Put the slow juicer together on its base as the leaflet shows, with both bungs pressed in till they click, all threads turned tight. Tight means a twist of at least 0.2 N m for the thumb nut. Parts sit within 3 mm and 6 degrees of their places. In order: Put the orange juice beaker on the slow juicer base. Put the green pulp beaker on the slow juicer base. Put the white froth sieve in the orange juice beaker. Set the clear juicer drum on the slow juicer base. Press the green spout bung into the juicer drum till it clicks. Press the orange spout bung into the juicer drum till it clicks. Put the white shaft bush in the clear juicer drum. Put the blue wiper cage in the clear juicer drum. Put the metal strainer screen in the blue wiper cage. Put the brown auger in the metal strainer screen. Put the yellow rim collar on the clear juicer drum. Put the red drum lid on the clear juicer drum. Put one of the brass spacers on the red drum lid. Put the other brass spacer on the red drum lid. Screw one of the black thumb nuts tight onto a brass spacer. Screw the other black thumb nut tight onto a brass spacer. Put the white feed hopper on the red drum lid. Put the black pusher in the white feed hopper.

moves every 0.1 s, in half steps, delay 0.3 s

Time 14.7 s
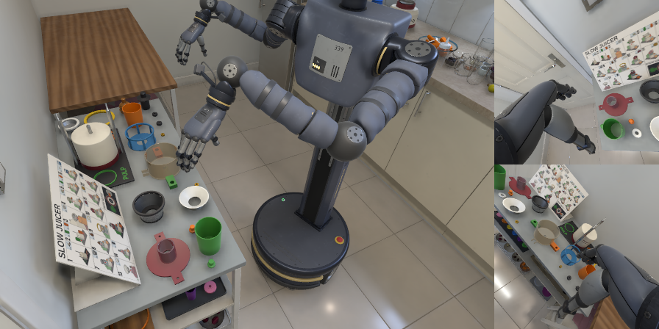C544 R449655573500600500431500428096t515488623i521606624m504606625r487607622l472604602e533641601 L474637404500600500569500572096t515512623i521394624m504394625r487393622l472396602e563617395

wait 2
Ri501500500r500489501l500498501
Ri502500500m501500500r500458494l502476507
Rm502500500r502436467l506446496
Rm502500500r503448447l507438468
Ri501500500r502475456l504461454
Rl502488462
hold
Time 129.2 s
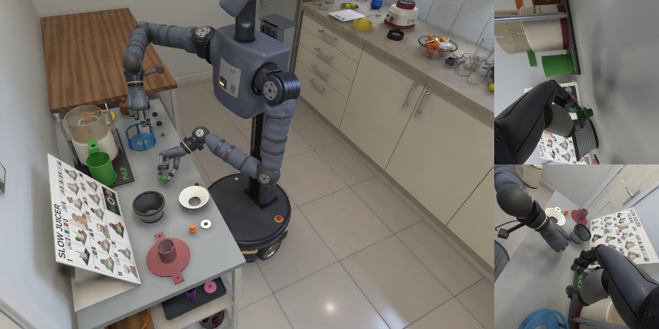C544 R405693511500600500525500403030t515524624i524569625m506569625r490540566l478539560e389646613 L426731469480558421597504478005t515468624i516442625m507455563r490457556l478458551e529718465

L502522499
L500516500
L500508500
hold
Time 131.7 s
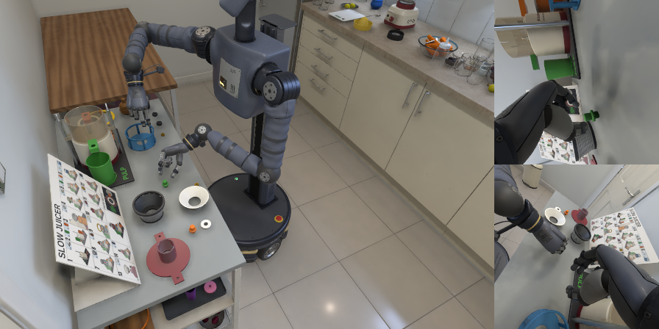C544 R405693511500600500525500403030t515524624i524569625m506569625r490540566l478539560e389646613 L428730475481560422598507481019t515477624i515429625m507457574r490460565l479461559e529719470

L498492490528474506500
L496490491528474506500
L496492491528476506500
L498494490528476506500e485500521
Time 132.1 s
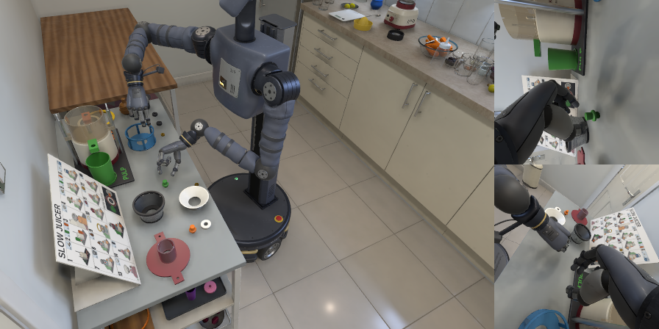C544 R405693511500600500525500403030t515524624i524569625m506569625r490540566l478539560e389646613 L428728474491573433599512499019t515477624i515429625m507457574r490460566l479461559e526720476

L498496490528474506500e481500512
L497494488528474506500e478496494
L497494488528476506500e479496487
L497494488526476506500e481494484
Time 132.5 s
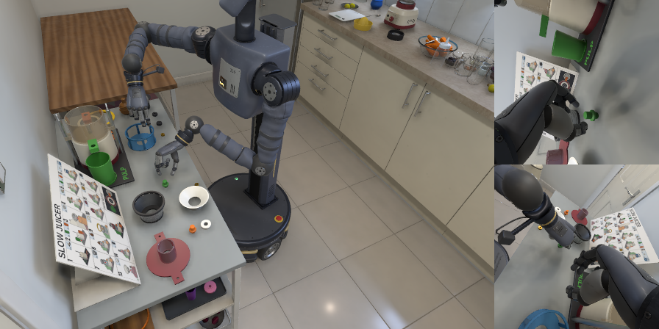C544 R405693511500600500525500403030t515524624i524569625m506569625r490540566l478539560e389646613 L427727472498586449597514521019t515477624i515429625m507457574r490460566l479461559e522720481

L498496490528474506500e483498496
L499496487528474506500
L500496489528476506500
L500496489528476506500e488498507
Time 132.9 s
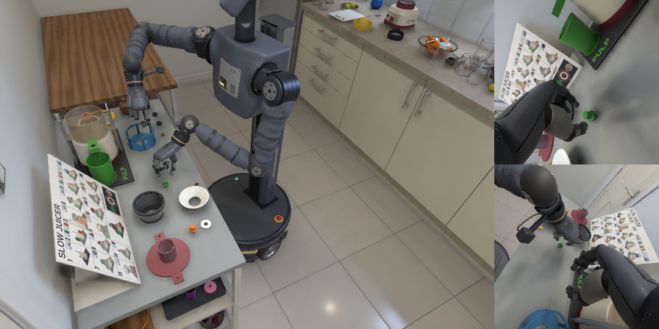C544 R405693511500600500525500403030t515524624i524569625m506569625r490540566l478539560e389646613 L427727470502595469590512542019t515477624i515429625m507457574r490460566l479461559e518719478

L499496487526476505500e487496490
L498496486524478505500e488496492
L499496487519484503500e491498495
L498494490512490502500e492498490
